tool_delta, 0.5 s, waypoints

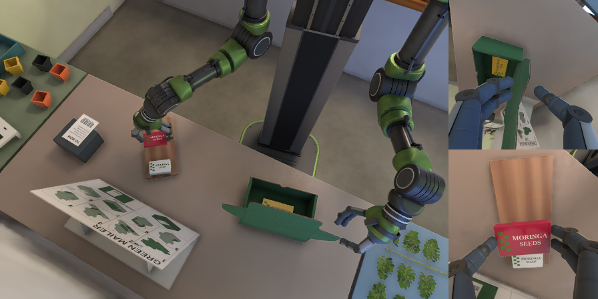R -242 991 529, 0 100 0, 99 0 17, 78, tips 0 -47 145, 12 48 146, -12 48 146. L 328 855 172, -46 89 2, -6 0 -100, 32, tips 0 25 146, 12 -24 146, -12 -24 146. Base. Camera 1936, 1 90 44, 100 -1 0

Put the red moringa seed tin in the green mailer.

R378649476500500518485t500506500i500495500m500495500 L500500500500500500499t500500500i500500500m500501500 B500500500
